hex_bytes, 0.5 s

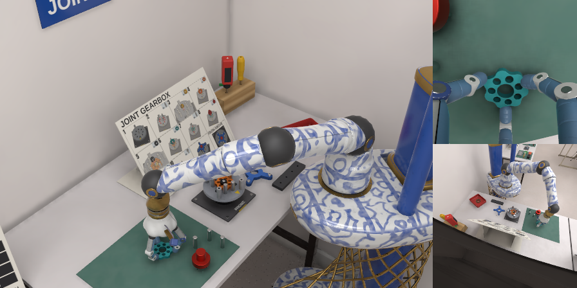R -159 1134 951, 0 100 0, -100 0 1, 50, tips 0 -35 146, 26 17 145, -29 18 146. Base. Camera 1148, 0 62 78, 100 0 0

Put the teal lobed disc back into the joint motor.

801801701800800800BFC8008008008007EC7FE7F47F2805800800800
